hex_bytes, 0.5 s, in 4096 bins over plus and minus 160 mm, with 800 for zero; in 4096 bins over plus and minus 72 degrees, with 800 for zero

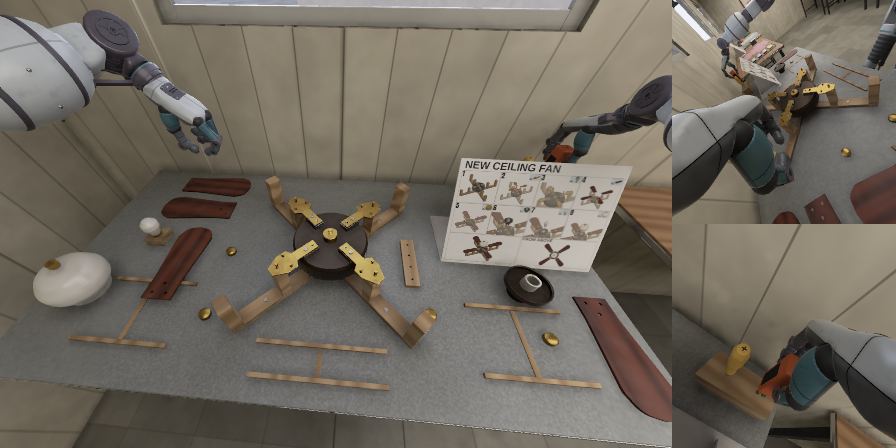R 696 428 653, 3 100 0, 1 0 100, 36, tips 21 28 153, 33 84 154, 9 86 155. L -341 342 551, 1 100 1, -98 1 19, 6, tips 24 -39 133, 26 -78 136, 9 -54 93. Base. Camera 619, 0 75 67, 100 0 0

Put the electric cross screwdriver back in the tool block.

805800816800800800D2F800800800800800800800800800800800800800800800E418068618667F679686E7FA7F487E800800800
